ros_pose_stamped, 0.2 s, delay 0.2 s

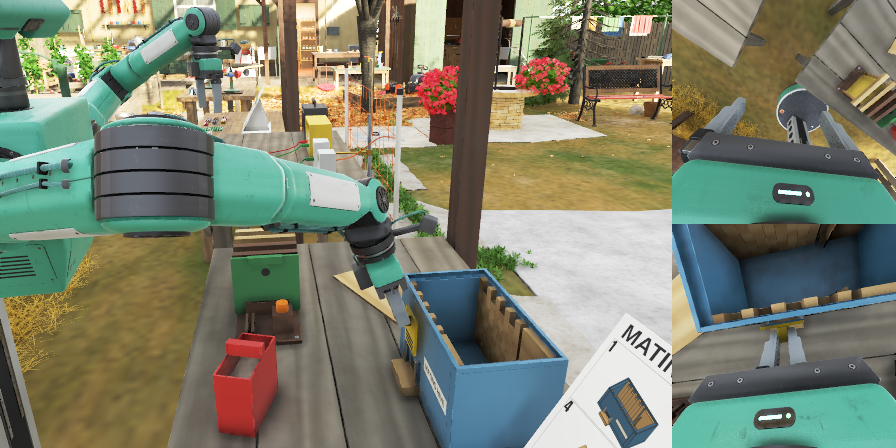R 670 -286 132, 34 -3 -94, -9 -100 0, 13. L 381 461 381, 0 0 -100, 34 -94 0, 110. Base. Camera 410 -1004 576, 20 92 -35, 98 -21 -1
right_pose: {position: {x: 0.6704, y: -0.2856, z: 0.1315}, orientation: {x: 0.984, y: -0.043, z: 0.175, w: 0.009}}
right_gripper: {position: 0.0129}
left_pose: {position: {x: 0.3814, y: 0.4611, z: 0.3815}, orientation: {x: 0.985, y: 0.175, z: 0.000, w: 0.002}}
left_gripper: {position: 0.1100}
base: {forward: 0.0000, left: 0.0000, turn_left: 0.000}

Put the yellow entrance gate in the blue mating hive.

right_pose: {position: {x: 0.6730, y: -0.2858, z: 0.1248}, orientation: {x: 0.984, y: -0.043, z: 0.175, w: 0.009}}
right_gripper: {position: 0.0000}
left_pose: {position: {x: 0.3815, y: 0.4612, z: 0.3814}, orientation: {x: 0.985, y: 0.175, z: 0.000, w: 0.001}}
